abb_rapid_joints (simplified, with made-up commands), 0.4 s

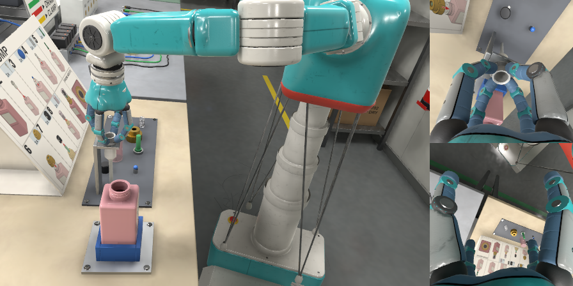R joints 103 26 -54 109 -70 104 -161, 282 -5 358, 0 0 -100, 0 100 0, 126, tips 0 -73 123, 72 0 123, 0 72 123, -72 0 123. L joints 68 88 -78 89 -80 75 -76, 443 525 157, 0 0 -100, 0 -100 0, 19, tips 0 16 123, 16 0 123, 0 -16 123, -16 0 123. Torso joints 470. Base. Camera 137 1101 591, 12 -82 -56, -96 -24 14
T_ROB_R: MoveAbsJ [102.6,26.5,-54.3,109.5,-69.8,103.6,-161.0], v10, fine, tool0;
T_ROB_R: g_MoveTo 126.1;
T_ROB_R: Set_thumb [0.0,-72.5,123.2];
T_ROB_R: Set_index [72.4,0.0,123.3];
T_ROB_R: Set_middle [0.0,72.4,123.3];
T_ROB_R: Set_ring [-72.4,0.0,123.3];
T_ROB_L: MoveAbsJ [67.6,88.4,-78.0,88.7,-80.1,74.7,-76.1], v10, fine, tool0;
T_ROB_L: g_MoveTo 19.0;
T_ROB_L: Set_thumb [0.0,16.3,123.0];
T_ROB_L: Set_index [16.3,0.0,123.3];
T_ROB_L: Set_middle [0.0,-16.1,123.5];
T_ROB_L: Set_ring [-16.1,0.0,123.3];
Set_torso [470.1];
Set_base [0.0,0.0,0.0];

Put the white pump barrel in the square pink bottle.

T_ROB_R: MoveAbsJ [102.6,26.5,-54.3,109.6,-69.8,103.6,-160.9], v10, fine, tool0;
T_ROB_L: MoveAbsJ [68.9,89.3,-77.2,89.1,-79.5,76.8,-76.2], v20, fine, tool0;
T_ROB_L: g_MoveTo 4.0;
T_ROB_L: Set_thumb [0.0,8.0,119.1];
T_ROB_L: Set_index [4.3,0.0,117.3];
T_ROB_L: Set_middle [0.0,-4.1,117.5];
T_ROB_L: Set_ring [-4.1,0.0,117.3];
Set_base [-0.2,0.0,0.0];
